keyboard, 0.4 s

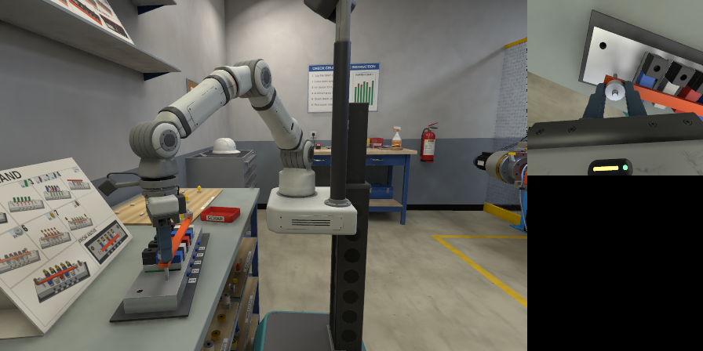R -203 246 523, 0 100 0, -47 0 88, 27. Base. Camera 347, 0 18 98, 100 2 0

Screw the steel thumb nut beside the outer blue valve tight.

> e50 x13
